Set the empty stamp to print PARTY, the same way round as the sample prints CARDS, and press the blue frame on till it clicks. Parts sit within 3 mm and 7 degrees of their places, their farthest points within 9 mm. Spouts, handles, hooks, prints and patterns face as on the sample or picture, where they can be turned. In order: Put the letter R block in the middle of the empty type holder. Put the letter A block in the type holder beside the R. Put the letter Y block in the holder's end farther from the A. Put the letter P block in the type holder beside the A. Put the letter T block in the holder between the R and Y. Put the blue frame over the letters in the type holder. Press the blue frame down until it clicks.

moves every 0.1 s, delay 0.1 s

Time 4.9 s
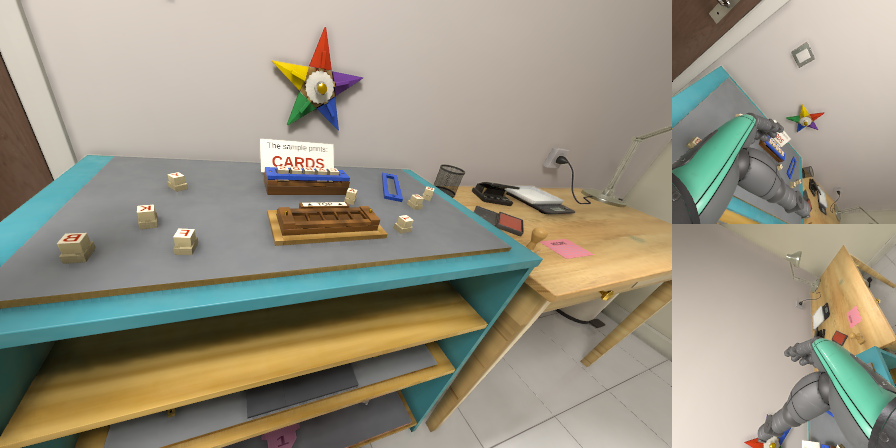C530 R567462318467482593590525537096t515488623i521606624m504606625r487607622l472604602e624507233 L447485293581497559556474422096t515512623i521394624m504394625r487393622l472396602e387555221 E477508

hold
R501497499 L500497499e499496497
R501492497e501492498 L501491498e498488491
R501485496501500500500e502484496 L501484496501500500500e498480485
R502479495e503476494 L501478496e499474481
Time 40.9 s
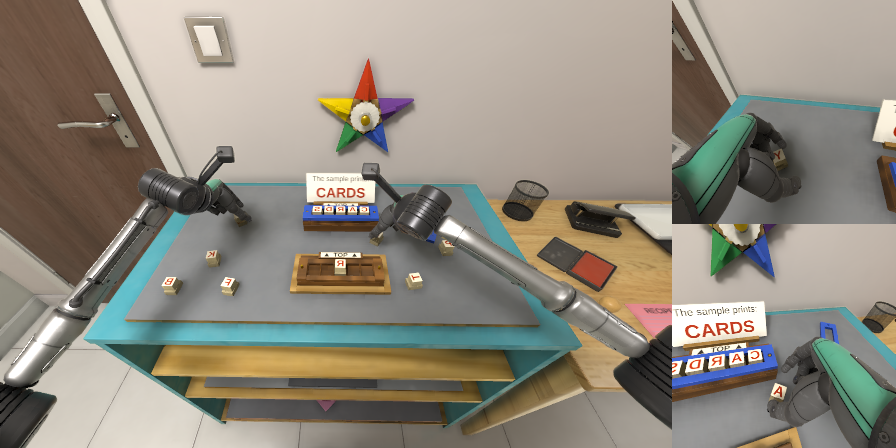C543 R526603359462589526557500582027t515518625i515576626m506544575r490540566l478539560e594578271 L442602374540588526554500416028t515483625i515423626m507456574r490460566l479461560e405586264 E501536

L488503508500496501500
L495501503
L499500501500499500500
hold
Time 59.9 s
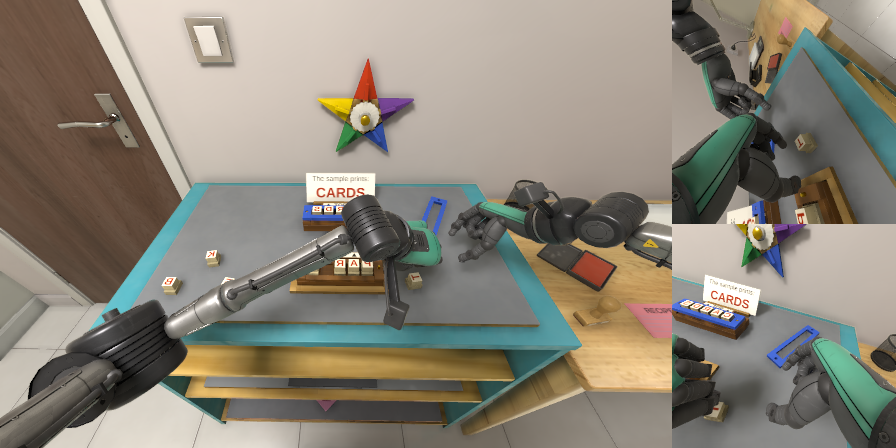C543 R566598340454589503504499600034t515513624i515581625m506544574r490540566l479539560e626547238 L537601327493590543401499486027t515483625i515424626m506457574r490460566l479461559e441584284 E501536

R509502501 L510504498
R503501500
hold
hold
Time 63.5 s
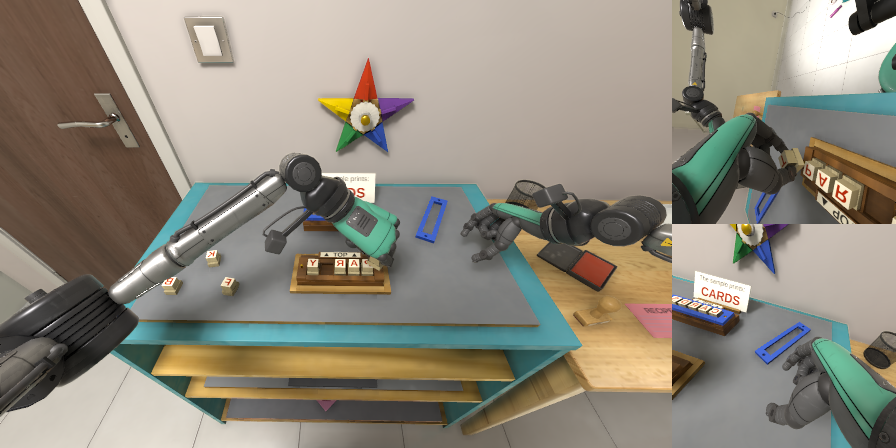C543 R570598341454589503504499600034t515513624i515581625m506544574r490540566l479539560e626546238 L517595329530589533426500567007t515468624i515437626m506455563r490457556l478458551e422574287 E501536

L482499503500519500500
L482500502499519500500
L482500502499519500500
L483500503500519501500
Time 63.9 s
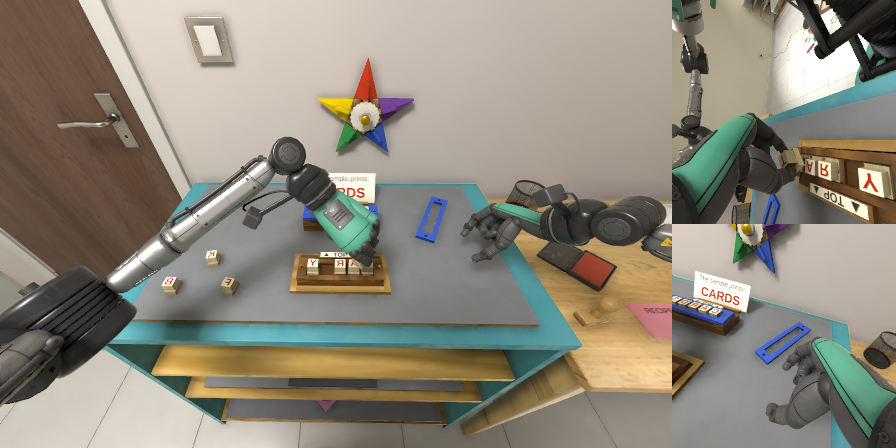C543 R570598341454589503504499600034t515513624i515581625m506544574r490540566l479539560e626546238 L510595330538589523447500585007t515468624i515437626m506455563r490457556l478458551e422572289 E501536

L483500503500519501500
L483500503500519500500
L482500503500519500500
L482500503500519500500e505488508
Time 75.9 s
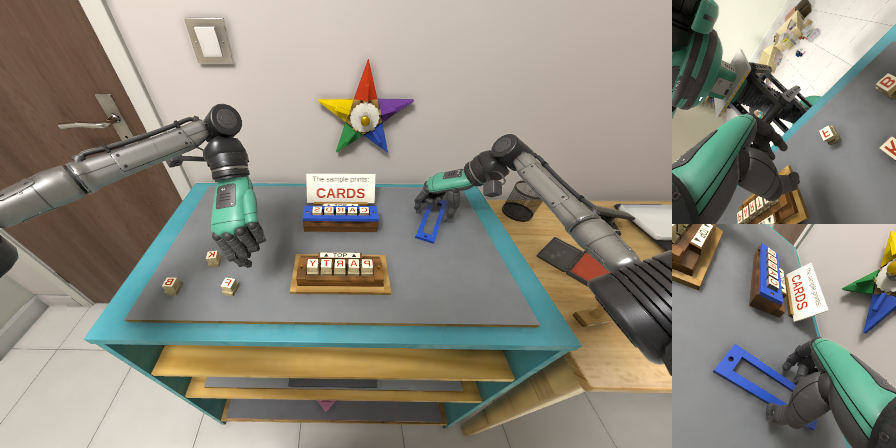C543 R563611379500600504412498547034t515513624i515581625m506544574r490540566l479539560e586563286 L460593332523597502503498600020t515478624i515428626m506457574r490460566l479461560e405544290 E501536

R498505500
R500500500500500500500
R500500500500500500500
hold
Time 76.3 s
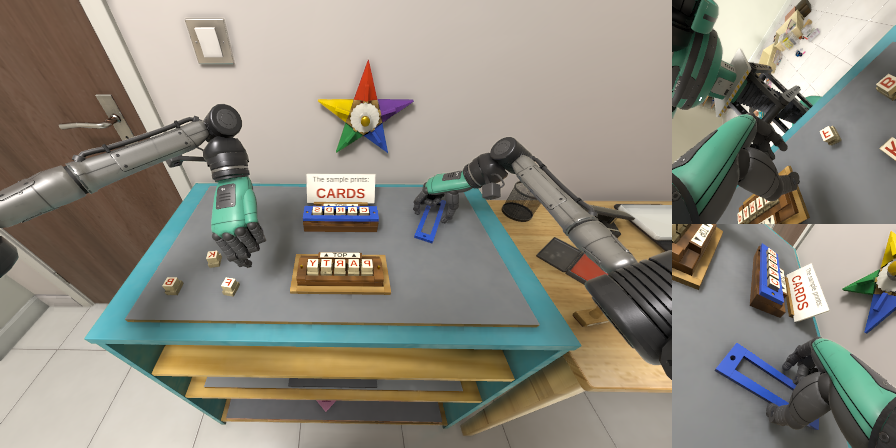C543 R563612380499600505412497547034t515513624i515581625m506544574r490540566l479539560e586563286 L460593332523597502503498600020t515478624i515428626m506457574r490460566l479461560e405544290 E501536

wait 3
Rt501501500
hold
R500500499499499499500
R500501499498499498500
R500502499
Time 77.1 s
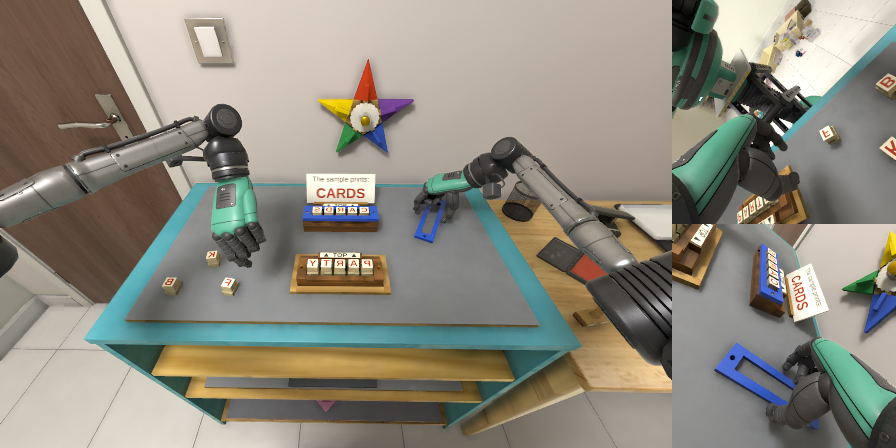C543 R563612379500600504411498546034t515513624i515581625m506544574r490540566l479539560e586563286 L460593332523597502503498600020t515478624i515428626m506457574r490460566l479461560e405544290 E501536

R500504499
R500500500
hold
hold
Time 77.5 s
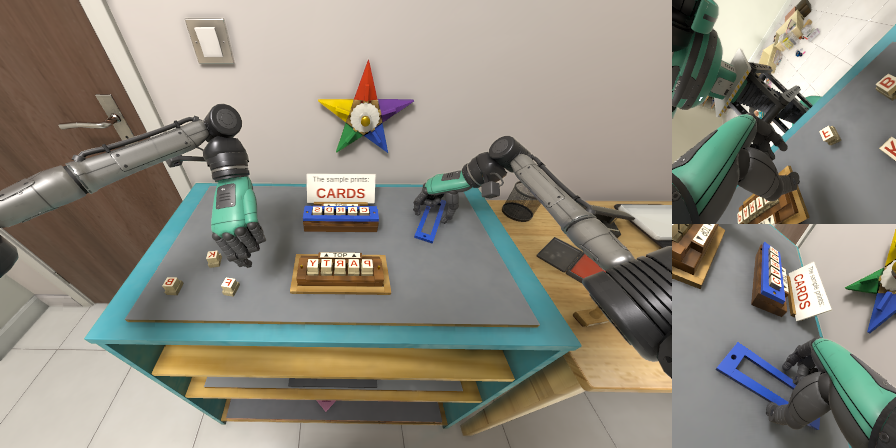C543 R563612379501600503411500546033t515514624i515581625m506544574r490540566l479539560e585562287 L460593332523597502503497600020t515478624i515428626m506457574r490460566l479461560e405544290 E501536

hold
Rt499500500
hold
Rt499503500i500497500
Rt499505500i500495500
Rt500505500i500495500
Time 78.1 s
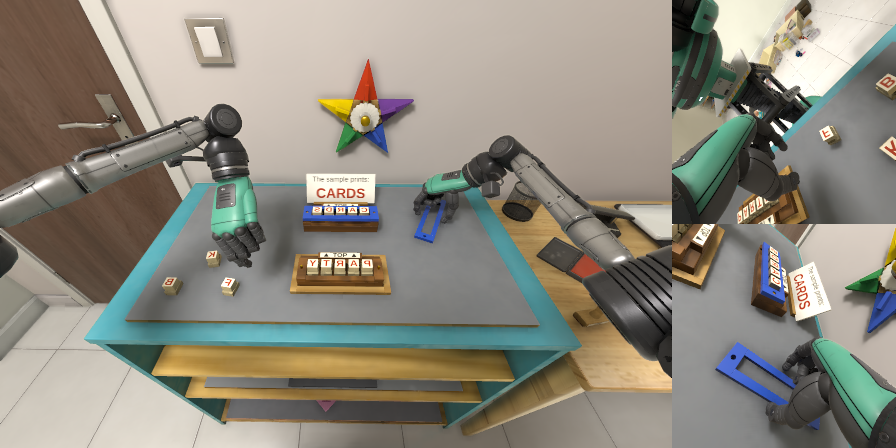C543 R563612379501600503411499546031t515515624i515578625m506544574r490540566l479539560e585562287 L460593332523597502503498600020t515478624i515428626m506457574r490460566l479461560e405544290 E501536

Rt500504500i500495500
Rt500504500i500495500
Rt501500500i500498500
Rt500504499i500496499l500500499
Rt501509499i501492499m500500497r500500498l500500498
R500500499t501513498i502489498r500500497l500500497
R499497499m500500497
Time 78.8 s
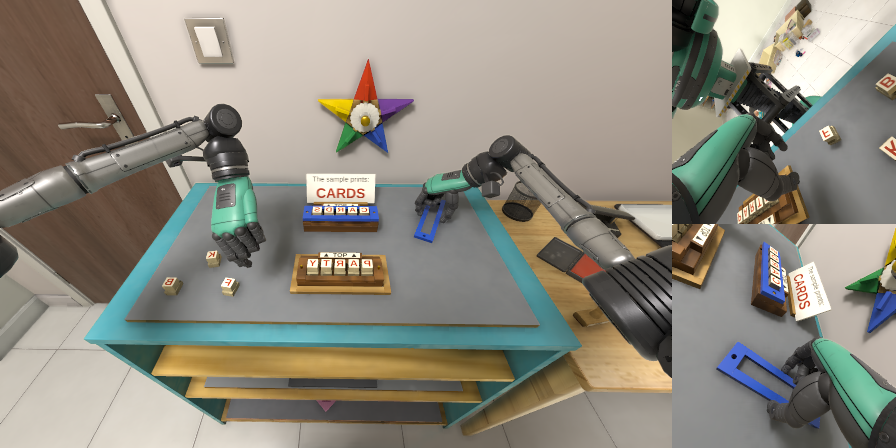C543 R563612379501600503411499546026t515517624i515573625m506544573r490540564l479539558e586562287 L460593332523597502503498600020t515478624i515428626m506457574r490460566l479461560e405544290 E501536

R498494498500502500500t501513498i501489498m500500497r500500497l501500497
R493490494500505500500m500500497r500500497
R487488489500508500500m500500497l501501498
R479486483500511500500m500500497r500500497l500500498
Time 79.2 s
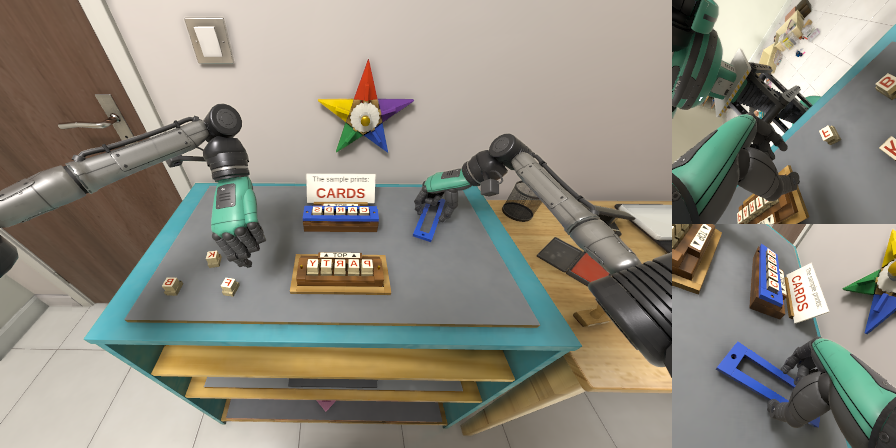C543 R561609378501600503413500550025t515518624i515573625m506544569r491540561l479539555e590565283 L460593332523597502503498600020t515478624i515428626m506457574r490460566l479461560e405544290 E501536

R472486478500515500500
R467487475500517500500m500500497r499501497l500500498
R465488474500518500500
R464489473500519500500
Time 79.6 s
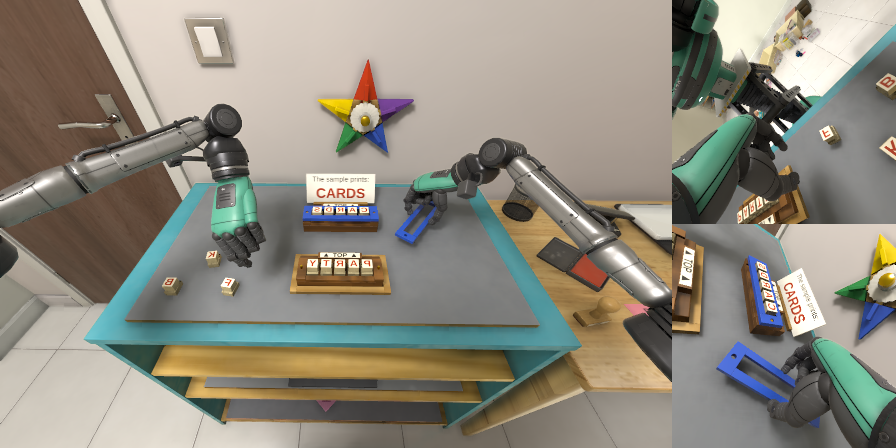C543 R549604369502600503426500568025t515518624i515573625m506544565r490541558l479540553e597570275 L460593332523597502503498600020t515478624i515428626m506457574r490460566l479461560e405544290 E501536

R465489473500519501500m500501498r500501499l500501499
R465489473500519501500
R465491474499519500500
R465493474499518500500r500501499l500501499
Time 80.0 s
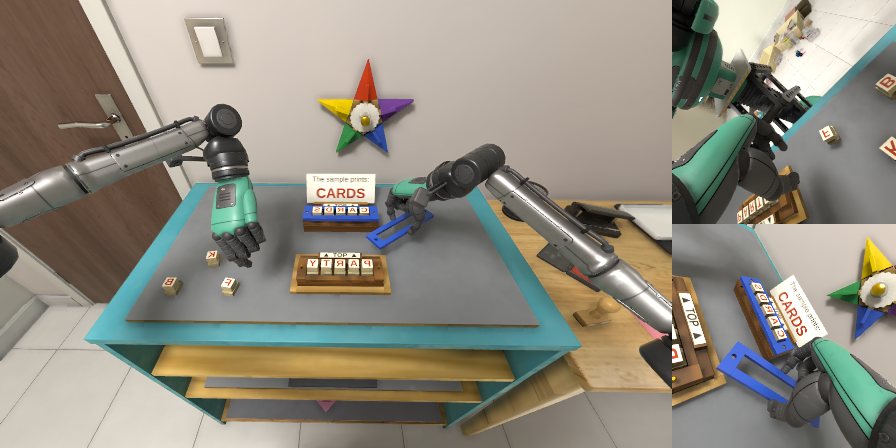C543 R534599357503600503448499585026t515518624i515573625m506545563r490542557l478541552e597573272 L460593332523597502503498600020t515478624i515428626m506457574r490460566l479461560e405544290 E501536

R465495474499518500500
R465496474499519500500
R465497474499519500500
R465498474500518500500
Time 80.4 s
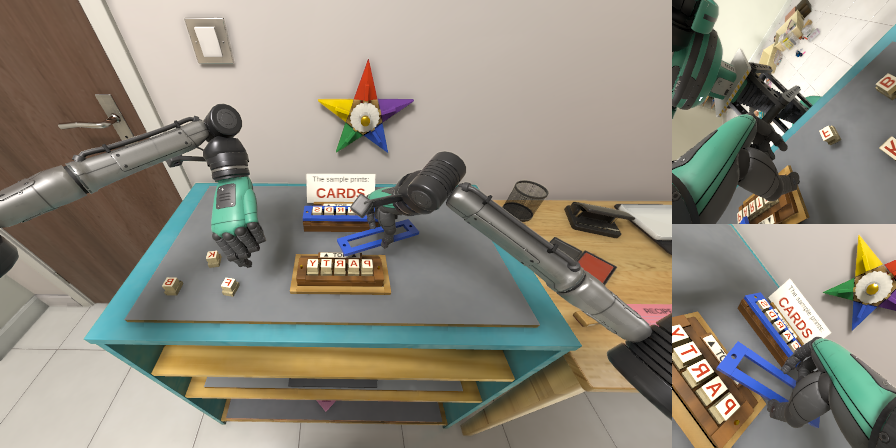C543 R519598346503600501473500596026t515518624i515573625m506545563r490542556l478542551e589577275 L460593332522597502503498600020t515478624i515428626m506457574r490460566l479461560e405544290 E501536

R467499475500518500500
R471501478500516500500
R477502482500513500500e476504508
R484503488499508499500
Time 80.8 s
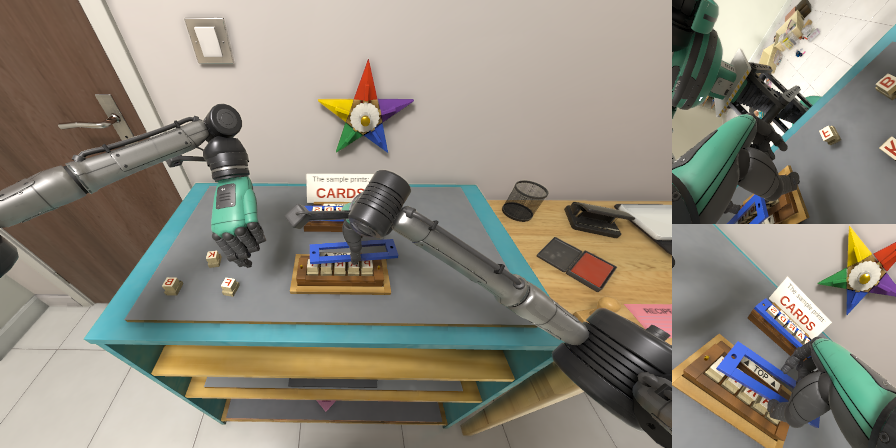C543 R506598337503600501497499600026t515518624i515573625m506545563r490542556l478542551e577581278 L460593332522597502503498600020t515478624i515428626m506457574r490460566l479461560e405544290 E501536

R491503494499504499500
R497502497
hold
hold
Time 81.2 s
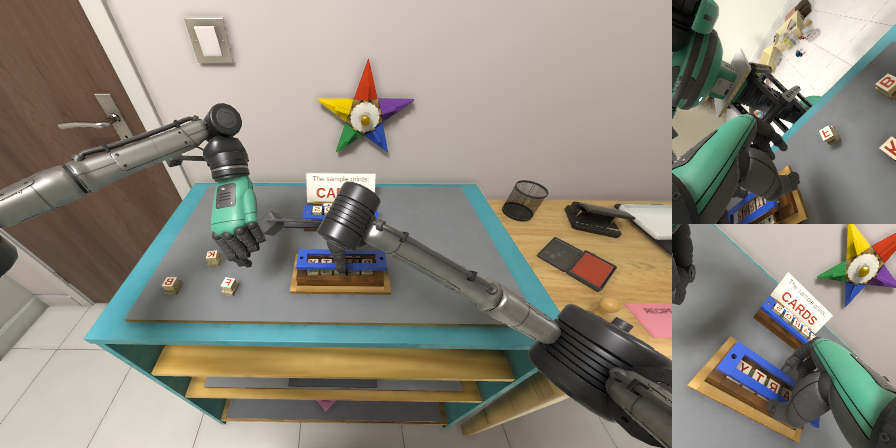C543 R503599334504600500503500600026t515518624i515573625m506545563r490542556l478542551e575581279 L460593332523597502503498600020t515478624i515428626m506457574r490460566l479461560e405544290 E501536

hold
R499500500500500501500
R498501500
R498503500499499501500
R499504500
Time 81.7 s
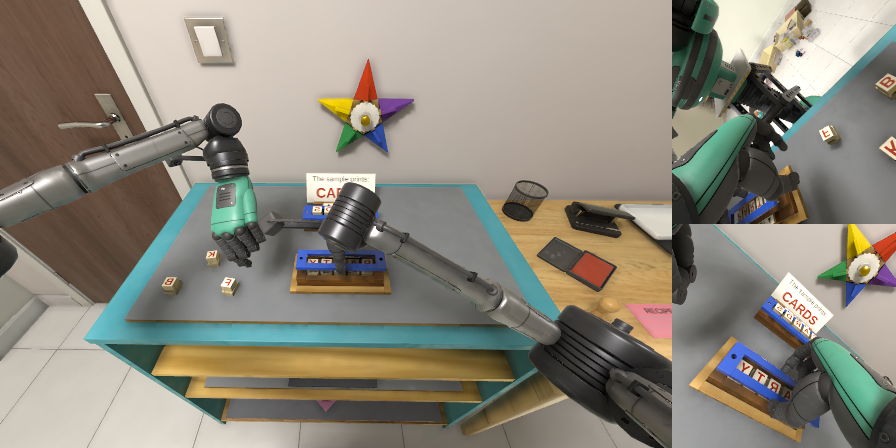C543 R502599334503600500503500600026t515518624i515573625m506545563r490542556l478542551e575581279 L460593332523597502503498600020t515478624i515428626m506457574r490460566l479461560e405544290 E501536

R500505500
R500506500
R500506500
R500506499
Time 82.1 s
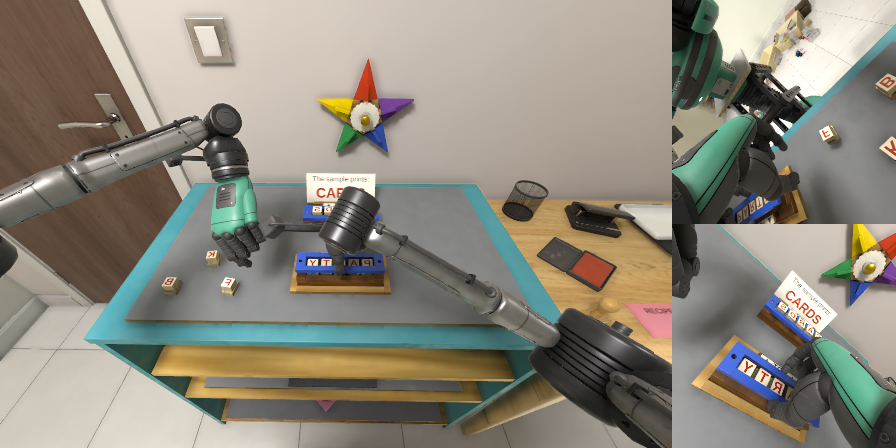C543 R502602334503600499502501600026t515518624i515573625m506545563r490542556l478542551e575582278 L460593332523597502503498600020t515478624i515428626m506457574r490460566l479461560e405544290 E501536

R500505499
R500504500
hold
hold
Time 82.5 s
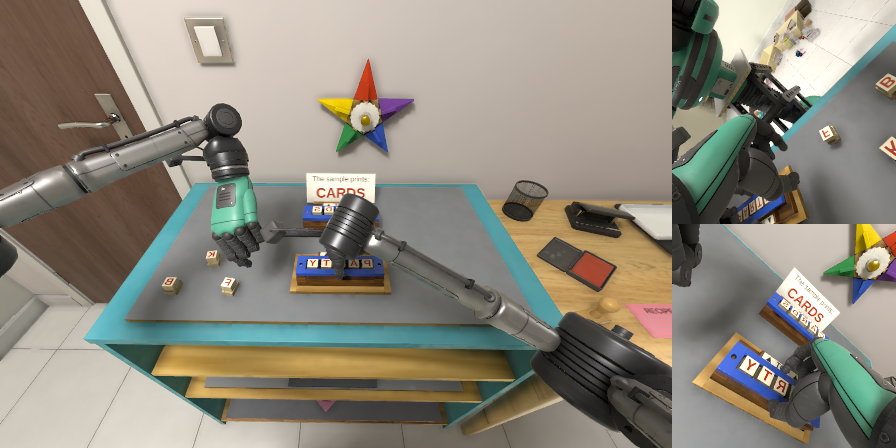C543 R502604334503600499502501600026t515518624i515573625m506545563r490542556l478542551e575583278 L460593332523597502503498600020t515478624i515428626m506457574r490460566l479461560e405544290 E501536

hold
Rt500506499i500494499
Rt500501500i500499500
Rt500499500i500501500
Rt500499500i500502500
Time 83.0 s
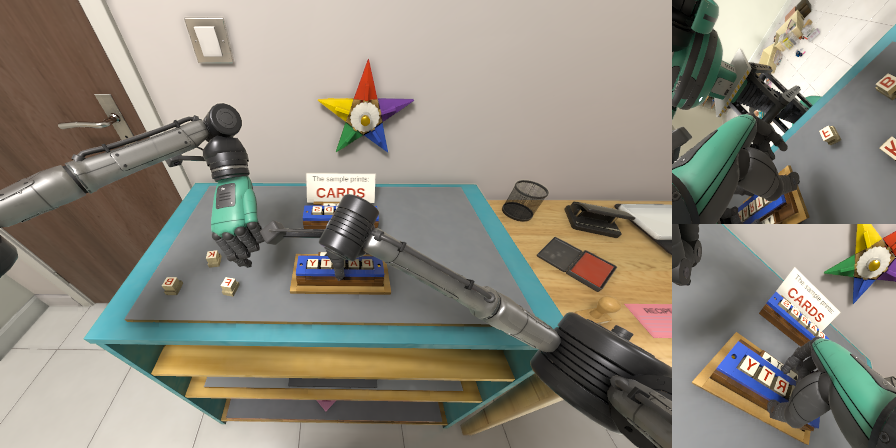C543 R502604334503600499502501600028t515516624i515575625m506545563r490542556l478542551e575583278 L460593332523597502503498600020t515478624i515428626m506457574r490460566l479461560e405544290 E501536

Rt500498500i500502500
Rt500498500i500503500
Rt500497500
Rt500499500i500503500m500499504r500498502l500499501
Rm500500506r500498506l501498505
Rm500500506l500499504
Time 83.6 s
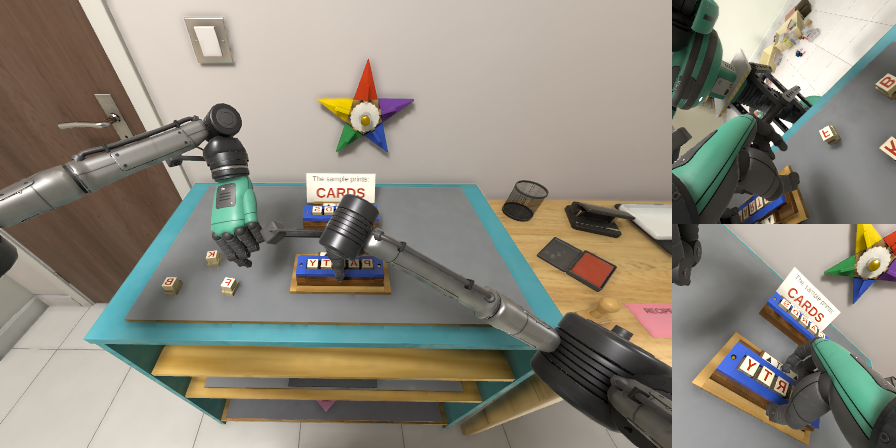C543 R502604334503600499502501600033t515513624i515579625m506544566r490541558l478541553e575583278 L460593332523597502503498600020t515478624i515428626m506457574r490460566l479461560e405544290 E501536

R500498499m500500506l500499503
R500497499m500499505r500500502l501498503
R500494500r500500502
R500491500m500500502r500500502l501499502
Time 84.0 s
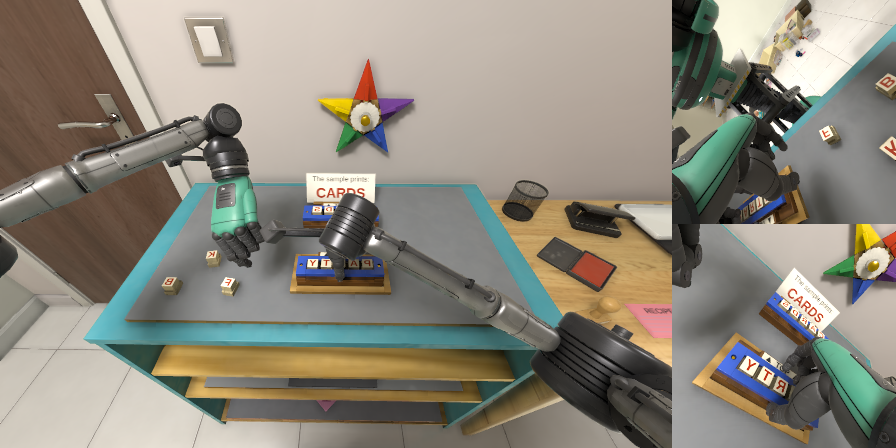C543 R502602334503600499502501600032t515514624i515579625m506543573r490540563l479538557e575583278 L460593332523597502503498600020t515478624i515428626m506457574r490460566l479461560e405544290 E501536

R500491500r500500502l500500501
R500495500r500500502l500500501
Rr500500502
Rl500501501
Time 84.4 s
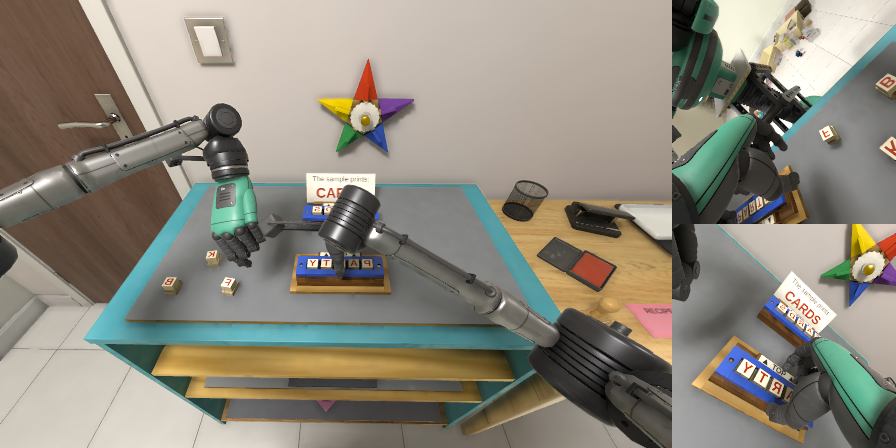C543 R502600334503600499502501600033t515514624i515579625m506544574r490540566l479538559e575582279 L460593332523597502503498600020t515478624i515428626m506457574r490460566l479461560e405544290 E501536

hold
R502499500t500506500i500494500l500501501 L502500500t500495500i500507499
R505497500500499501500t500511500i500489500 L506500500t500489500
R511496500500496504500t500512500i500488500 L512500501i500506500
R518496499499494507500t500511500i500488500 L520502501t499496500i500504500
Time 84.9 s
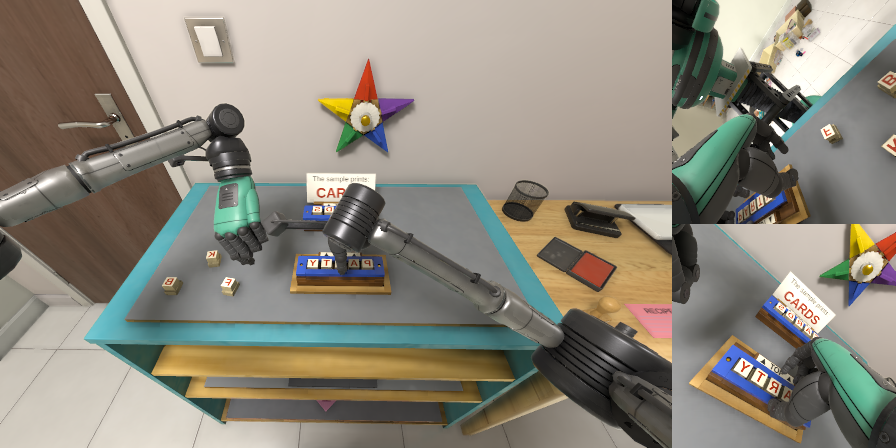C543 R504599334500600499499501600019t515523624i515570625m506544574r490540566l479539560e578582277 L462593332523597502503498600009t515469624i515434625m506457574r490460566l479461560e407544291 E501536

R526496500499492509500t500510500i500495500 L529505502t499498500i500504500
R531497500498489510500t500503500i500494500 L535508503t500499499
R532499500498489511500t500503500i500496500e541494474 L535510503t501493498i501507498m500500498r500500499l500499499
R529501500498490510500t500501499i500497499 L530511502t501500500i500501500m499500500r500499500l500499500
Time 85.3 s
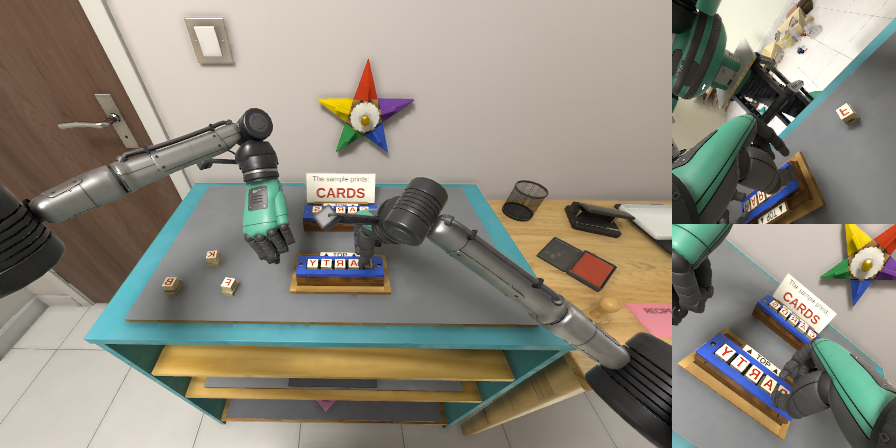C543 R515598334487599496485502599007t515530624i515562626m506544574r490540566l479539560e593581268 L475596333522597501503498600003t515466623i516439625m506456574r490460566l479461559e415547295 E501536

R522501500498493508500t501507498i501494498m500500499r500500499l500500499 L522509501t501496499i501505499m500500499r500500499l500500499
R514501500499495505500t500500501i500499500m500500501r499500500l501500500 L514507500t500492498i501508498m500500497r500500497l500500497
R507501500t500502500i500497500m500500499 L507504501t500501500i500499500m500500501r500500501l500501500
Rt500505499i501494499m500500497r500501498l500500498 Lt500498500i500502500m500500501r500499500l501500500
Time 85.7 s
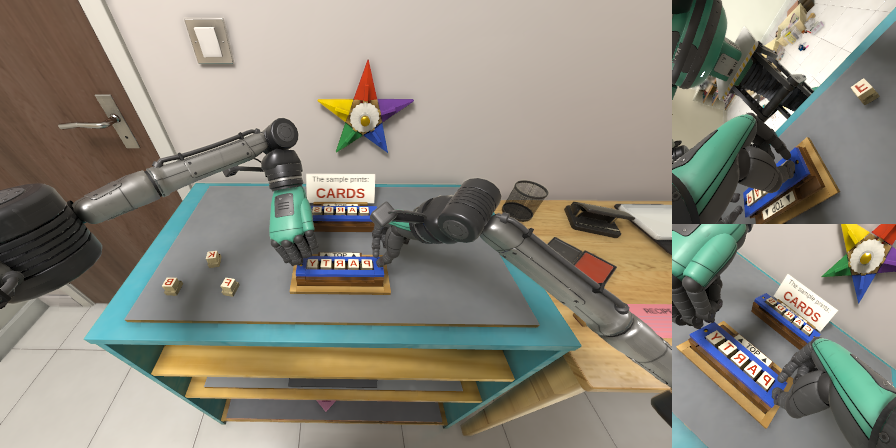C543 R522599334479598493477502597003t515533624i516558625m506544574r490540566l479539559e600580262 L482599333522597502503498600000t516460622i516445624m506457572r490460564l478461557e421548297 E501536

Rt500501500i500502500m500500501r500500501l500499500 Lt499506502i499494502m500500502r500500502l500500502
Rt500498501m500500502r500500501l500500501 Ll500500501
Ll500500501
R500503500499500501500 L499503499
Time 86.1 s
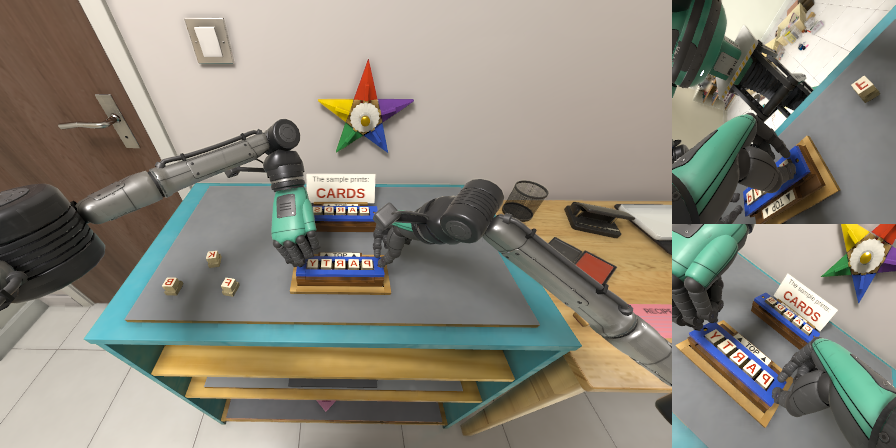C543 R522599334479598493477502597003t515534624i516559625m506544575r490540566l479539560e600580262 L482599333522597502503497600003t515466624i516440625m506456574r490460566l478461559e421548297 E501536

R500508500 L498508499500499500500
R500511500 L499511500
R499510499 L499510500
R500508499 L500508500
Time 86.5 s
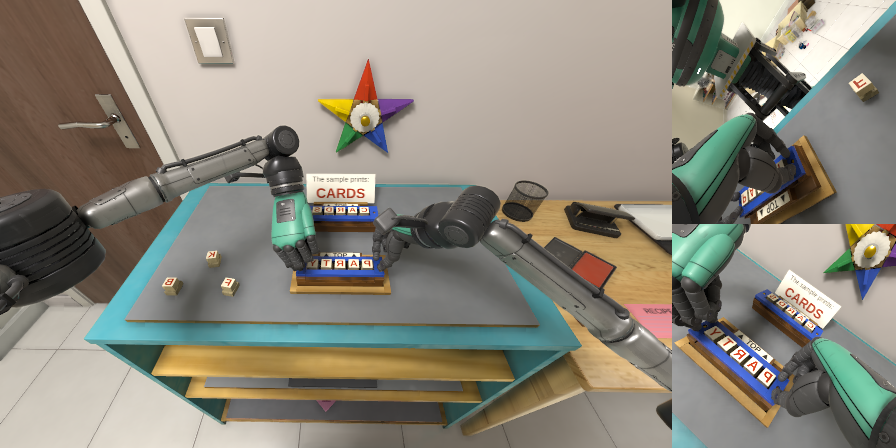C543 R522602334478597493477502597003t515533624i516560625m506544575r490540566l479539560e601581261 L482602333523597502502498600003t515466624i516441625m506456574r490460566l479461559e421550297 E501536

R500509500 L500509501
hold
R500509501i499500501 Li499497501
hold
R500510501 Li499496501
R500510500
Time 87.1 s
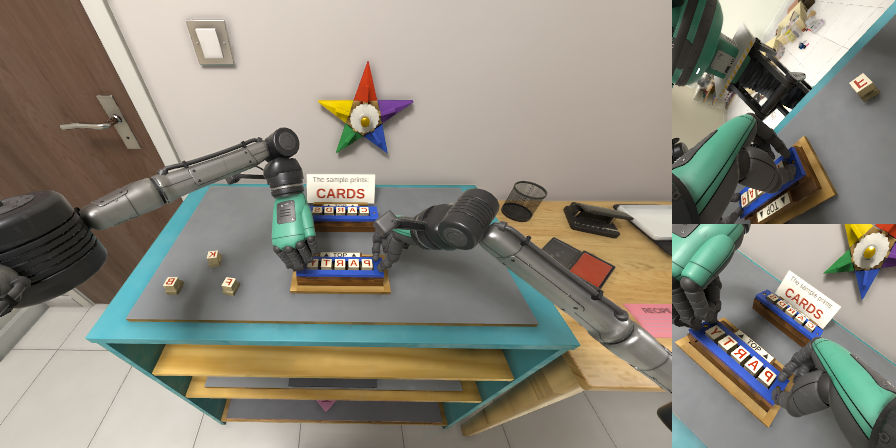C543 R522602335478597494477501597003t515533625i516559626m506544575r490540566l479539560e601581261 L482602334523597502502498600002t515466624i516442625m506456574r490460566l479461559e421550298 E501536

R500510500i499502501 Li499495502
hold
Ri499503501 Li499494502
Ri499504500
R500507500t500497500i499508500 L499505502t500506500i498488501
R501502500t500490499i499516499 L499498502t501511500i499480501
R501498501t500481499i499523499 L498492501t500516500i499472500
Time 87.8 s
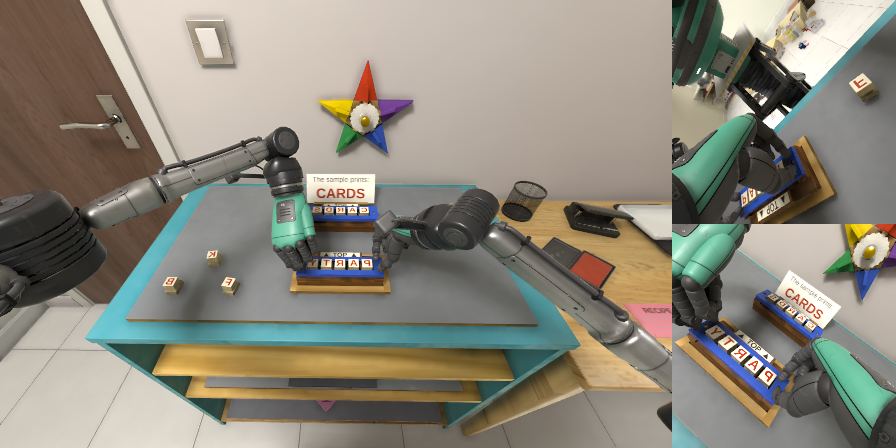C543 R522602334478597493477502597006t515532624i516562624m506544575r490540566l479539560e601581261 L482602334522597502502498600011t515471624i515434626m506456574r490460566l479461559e421550297 E501536

R500495501t500474499i499529499 L497485500t500514500i500473498
R499493499500501500500t500485500i500517499 L493481499500500502500i500494499e495488500
R498493498500502500500t500495501i500502501 L488479498500500505500i500505500e495481501
R497495499500505500500t500502501i500494502 L481478498499500507500i500509501e493476501
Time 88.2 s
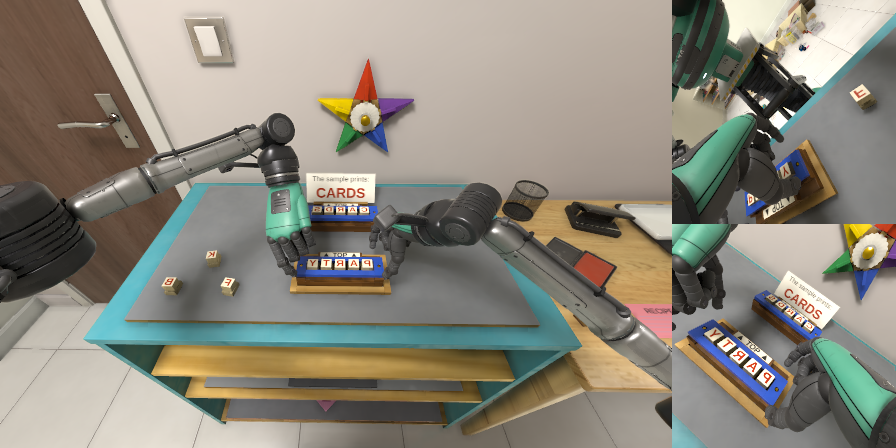C543 R522600334478597492478503598041t515509624i515588624m506544575r490540566l479539560e600580262 L479595333519598502502498600034t515485624i515416625m506456574r490460566l479461559e419545297 E501536

R495498500500507500500i500494501 L474477499498500509500e491472499
R494501500500509500500 L472480498497501510500e492472498
R493500499501510500500 L474482498498501509500e494475498
R493502498501510499500 L480486498498500507500e496481498
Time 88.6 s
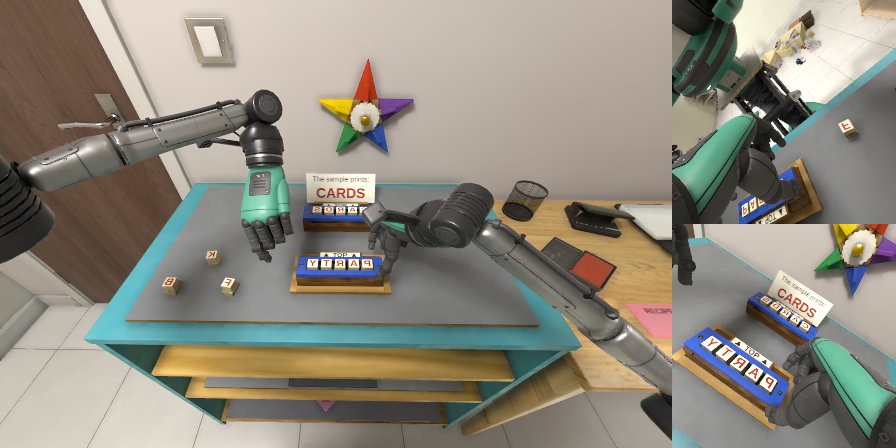C543 R519600334477597496491502600036t515512625i515581625m506544575r490540566l479539560e597582263 L467586332506600499503501600032t515486624i515421625m506456574r490460566l479461559e415534296 E501536

R494502499500509499500 L486490499499500505500e498486499
R495504500500507500500 L492495500499500503500e499492499
R497506500500505500500
R498507499500503500500
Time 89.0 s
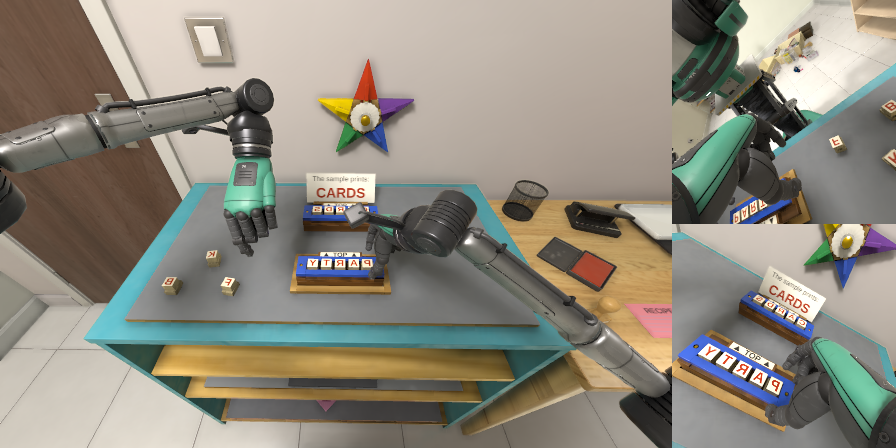C543 R517601333477597498501502600036t515512625i515581625m506544575r490540566l479539560e594584263 L463583332502600498503502600032t515486624i515421625m506456574r490460566l479461559e414530296 E501536

R499508499
R500508500
R500507500
R500506500
